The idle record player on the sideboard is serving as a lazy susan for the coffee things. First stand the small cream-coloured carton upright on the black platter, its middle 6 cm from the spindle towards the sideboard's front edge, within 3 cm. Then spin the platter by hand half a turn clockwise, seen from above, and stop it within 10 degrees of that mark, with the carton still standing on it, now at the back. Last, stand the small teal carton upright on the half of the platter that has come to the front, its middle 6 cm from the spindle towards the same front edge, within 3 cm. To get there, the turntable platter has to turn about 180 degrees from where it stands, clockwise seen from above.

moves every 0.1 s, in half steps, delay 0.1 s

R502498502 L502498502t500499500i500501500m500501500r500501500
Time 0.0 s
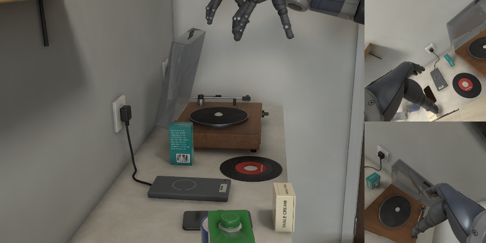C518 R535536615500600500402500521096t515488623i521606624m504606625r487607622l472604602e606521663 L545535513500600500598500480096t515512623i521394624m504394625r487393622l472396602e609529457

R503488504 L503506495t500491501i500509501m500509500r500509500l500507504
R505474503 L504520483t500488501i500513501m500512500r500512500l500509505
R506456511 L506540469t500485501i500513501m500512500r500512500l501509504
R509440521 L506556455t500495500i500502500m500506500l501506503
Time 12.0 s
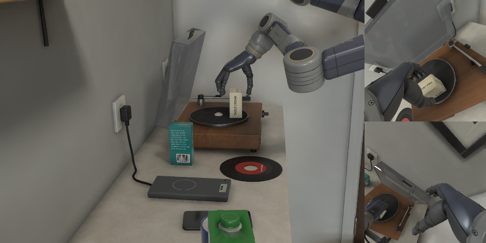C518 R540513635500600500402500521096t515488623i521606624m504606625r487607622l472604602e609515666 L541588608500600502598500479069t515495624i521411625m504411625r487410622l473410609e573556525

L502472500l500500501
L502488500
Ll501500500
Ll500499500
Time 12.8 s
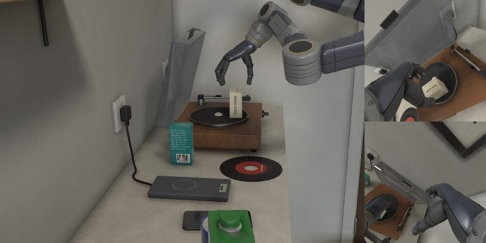C518 R540513635500600500402500521096t515488623i521606624m504606625r487607622l472604602e609515666 L541583608500600502598500479070t519494625i521408625m504410625r487410622l472409608e572554525

Lt549435469i504459479m501451488r497467492l493483491
Lt518426455i504468480m501451478r496455479l489472480
Lt489442462m501468479r496467480l491475480
Lt481467478i502491491m500486488l494485486
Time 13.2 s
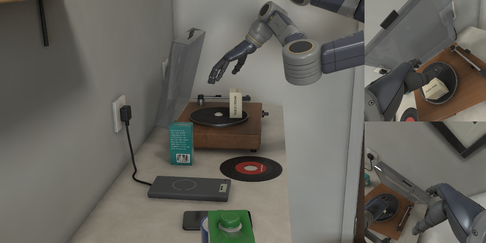C518 R540513635500600500402500521096t515488623i521606624m504606625r487607622l472604602e609515666 L541583608500600502598500479043t574417587i526364604m504355610r484365608l464388597e572554525

Lt489490493i499499499m500497497l497493492
Lt496506505i494520517m499521515r500506505l499498497
Lt495521513i490554529m499568521r503550521l502520514
Lt485534513i493579521m501598488r506591500l510562513
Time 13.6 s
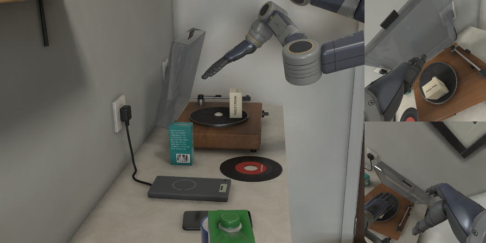C518 R540513635500600500402500521096t515488623i521606624m504606625r487607622l472604602e609515666 L541583608500600502598500479019t557402579i522372612m504363615r483363605l461380589e572554525

Lt473542503i497564507m502577458r507587460l516578482
Lt472537494m503536453r504547451l512554459
Lt481524495i501513497r502511471l509517464
Lt490510496i500505499m501501492l503502485
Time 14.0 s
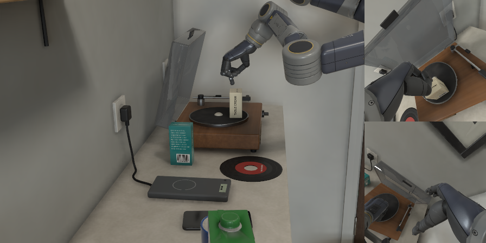C518 R540513635500600500402500521096t515488623i521606624m504606625r487607622l472604602e609515666 L541583608500600502598500479000t528448584i517446626m506456579r490460574l476461570e572554525

Lt496505498i500505499m500500498r500500494l501500494
L492502503t498502498i500504499
L475506512
L455512522498502500500
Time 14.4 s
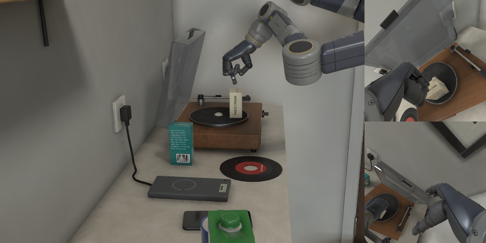C518 R540513635500600500402500521096t515488623i521606624m504606625r487607622l472604602e609515666 L539584609500600502598500479000t522455581i517451625m506456575r490460567l478461560e573554527

L434520533
L421532539
L415544540498500500500e511492561
L424558537e515496563
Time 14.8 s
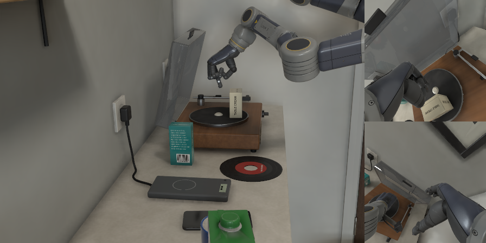C518 R540513635500600500402500521096t515488623i521606624m504606625r487607622l472604602e609515666 L524590616501600501598499478000t522455580i517452625m506456575r490460566l478461560e574553538

L439570529
L460572518501500504500
L481558507
L496544501
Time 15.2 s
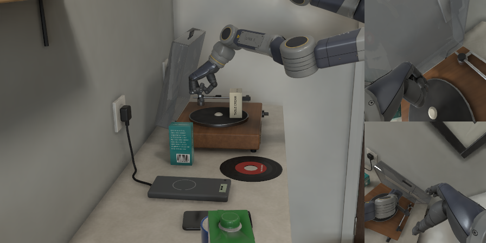C518 R540513635500600500402500521096t515488623i521606624m504606625r487607622l472604602e609515666 L512604622501600499598499478000t522455580i517452625m506456575r490460566l478461560e577556547

L502530498
L504518497
hold
hold
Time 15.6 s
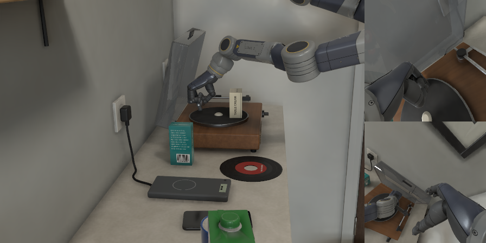C518 R540513635500600500402500521096t515488623i521606624m504606625r487607622l472604602e609515666 L512609622500600500598500478000t522456580i517453624m506456575r490460566l478461560e578558547

hold
L506506499i500498501
L511504505
L522504511
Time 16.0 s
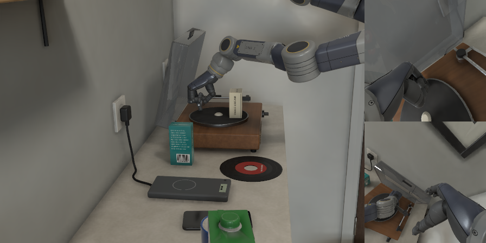C518 R540513635500600500402500521096t515488623i521606624m504606625r487607622l472604602e609515666 L512609623499600500598501478000t521456580i518454624m506456575r490460566l478461560e578558548

L530504516i499497501
L543504520
L555504519
L566504511e499508492
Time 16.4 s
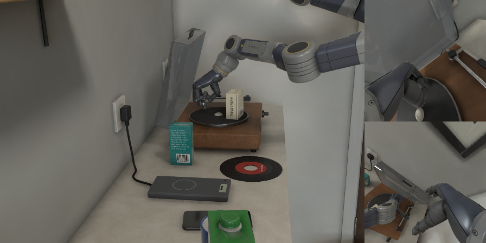C518 R540513635500600500402500521096t515488623i521606624m504606625r487607622l472604602e609515666 L519609627499600500598501478000t521456580i517452625m506456575r490460566l478461560e579559548

L573504500e496510482
L575504488e494516473
L571504474e493518467
L563504461
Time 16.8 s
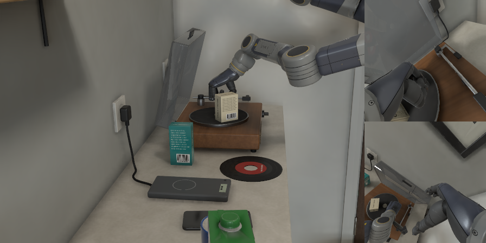C518 R540513635500600500402500521096t515488623i521606624m504606625r487607622l472604602e609515666 L534609627499600500598501478000t521456580i517452625m506456575r490460566l478461560e577562542

L558504450
L546504441
L535504433
L522504428
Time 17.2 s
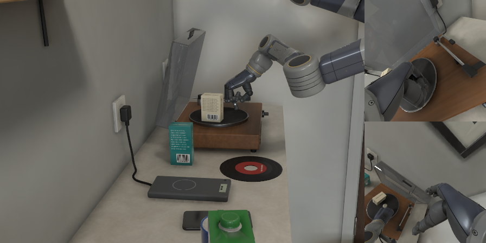C518 R540513635500600500402500520096t515488623i521606624m504606625r487607622l472604602e609515666 L545609617499600501598501478000t521456580i517453624m506456575r490460566l478461560e577567530

L510504426e501510433
L498504430e501504437
L489504437i499497501
L485504450
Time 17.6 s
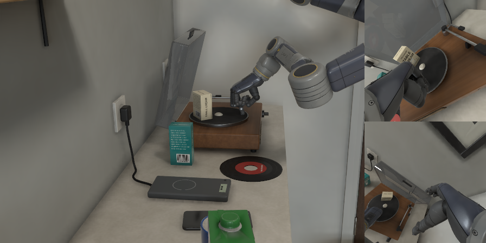C518 R540513635500600500402500521096t515488623i521606624m504606625r487607622l472604602e609515666 L546609602499600501598501478000t521456580i517452625m506456575r490460566l478461560e577569516

L485504462
L488504475
L494504485
hold
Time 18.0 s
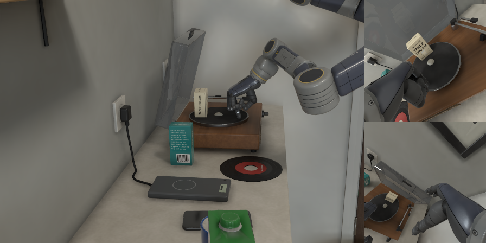C518 R540513635500600500402500521096t515488623i521606624m504606625r487607622l472604602e609515666 L542609596499600500598501478000t521456580i517451625m506456575r490460566l478461560e578569511

L501504496i500501500
hold
hold
hold
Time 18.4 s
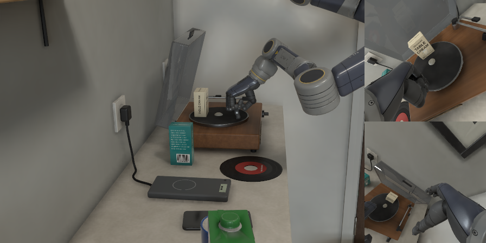C518 R540513635500600500402500521096t515488623i521606624m504606625r487607622l472604602e609515666 L542609595500600500598501478000t521456580i517451625m506456575r490460566l478461560e578569511

L506504499i500501500
L508504501
L508504501
L506504501i500501500
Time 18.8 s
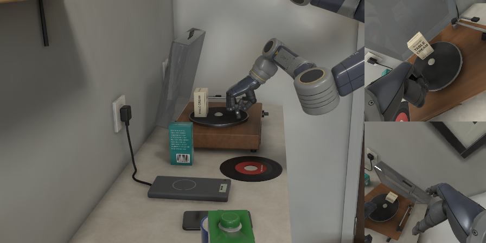C518 R540513635500600500402500521096t515488623i521606624m504606625r487607622l472604602e609515666 L542609596500600500598500478000t521456580i517452624m506456575r490460566l478461560e578569512

L506504501
hold
hold
hold
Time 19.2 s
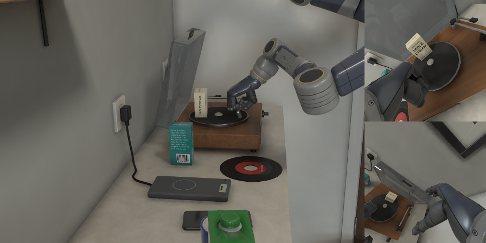C518 R540513635500600500402500521096t515488623i521606624m504606625r487607622l472604602e609515666 L543609596499600500598501478000t521456580i517453624m506456575r490460566l478461560e578570512

L504496497
L504484497
L502464498i500499500e490478503
L497448494e488470502
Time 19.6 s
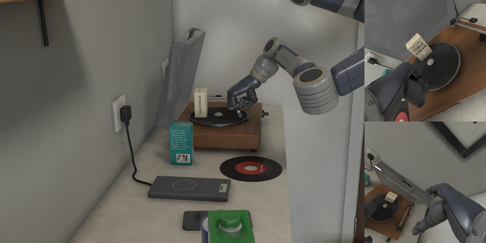C518 R540513635500600500402500521096t515488623i521606624m504606625r487607622l472604602e609515666 L543607596500600500598500478000t521456580i517453624m506456575r490460566l478461560e577568512

L481440480e489468491
L465444467
L461462465
L470480472
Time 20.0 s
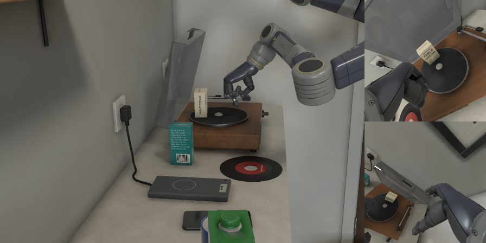C518 R540513635500600500402500521096t515488623i521606624m504606625r487607622l472604602e609515666 L537595592500600500598500478000t521456580i517452624m506456575r490460566l478461560e576562509

L484492484
hold
hold
hold
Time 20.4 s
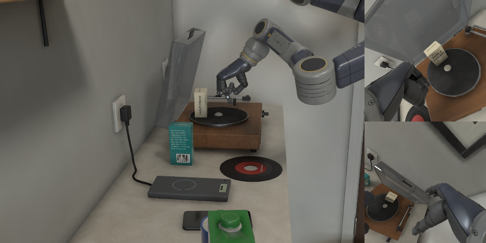C518 R540513635500600500402500521096t515488623i521606624m504606625r487607622l472604602e609515666 L534594589500600500598500478000t521456580i517452624m506456575r490460566l478461560e576562507

hold
hold
hold
L502500500
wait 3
Lt499500502i500497501
Lt499502518i499483504m500499511r500501505l500501501
